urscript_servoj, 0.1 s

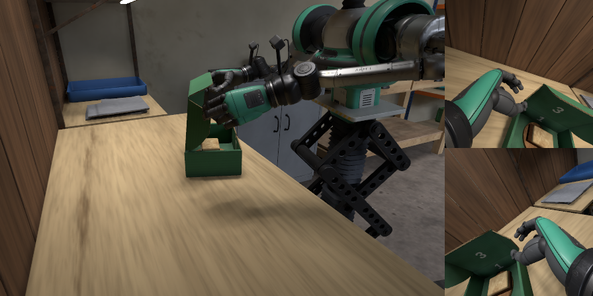R joints 16 47 -38 139 -14 -60 130, 484 -81 1024, 61 69 -38, 77 -63 8, 28, tips 15 25 124, 24 69 125, 7 68 125, -10 40 66, -22 39 60. L joints -9 90 1 127 25 -23 132, 529 243 1041, 46 -73 -50, -86 -51 -3, 28, tips 15 -25 125, 23 -69 125, 6 -68 125, -10 -40 66, -21 -39 59. Torso joints 276. Base. Camera 643 912 1241, -18 -90 -40, -98 20 -1
servoj([0.2835, 0.8168, -0.6626, 2.4325, -0.2470, -1.0459, 2.2674]) # right
rq_move(180) # right
set_thumb([0.015, 0.025, 0.124]) # right
set_index([0.024, 0.069, 0.125]) # right
set_middle([0.007, 0.068, 0.125]) # right
set_ring([-0.010, 0.040, 0.066]) # right
set_little([-0.022, 0.039, 0.060]) # right
servoj([-0.1549, 1.5646, 0.0131, 2.2184, 0.4302, -0.3976, 2.3027]) # left
rq_move(181) # left
set_thumb([0.015, -0.025, 0.125]) # left
set_index([0.023, -0.069, 0.125]) # left
set_middle([0.006, -0.068, 0.125]) # left
set_ring([-0.010, -0.040, 0.066]) # left
set_little([-0.021, -0.039, 0.059]) # left
set_torso([0.276])
set_base([0.000, 0.000, 0.0000])

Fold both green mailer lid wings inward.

servoj([0.3971, 0.8666, -0.6229, 2.4363, 0.0136, -1.0891, 2.1795]) # right
servoj([-0.1554, 1.5516, 0.0295, 2.2027, 0.5586, -0.3927, 2.1944]) # left
rq_move(180) # left
set_thumb([0.015, -0.026, 0.125]) # left
set_ring([-0.010, -0.040, 0.065]) # left
